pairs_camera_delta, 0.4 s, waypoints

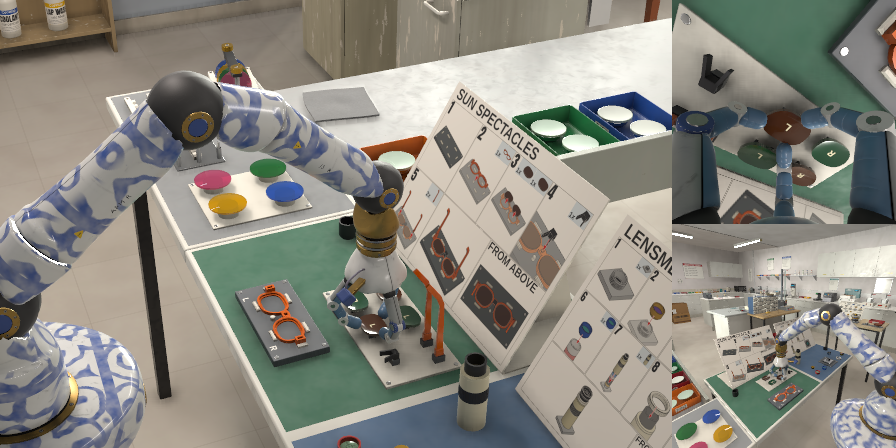R 60 158 1631, 1 84 55, -49 -47 73, 40, tips 0 -28 132, 24 14 133, -24 14 133. Base. Camera 1033, -1 -84 -54

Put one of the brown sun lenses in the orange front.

position x=+0 y=-10 z=-6 grip=-15 thumb thumb_x=+0 thumb_y=+3 thumb_z=-2 index index_x=-5 index_y=-2 index_z=-3 middle middle_x=+5 middle_y=-2 middle_z=-3 | base forward=+0 left=+0 turn_left=+0.0
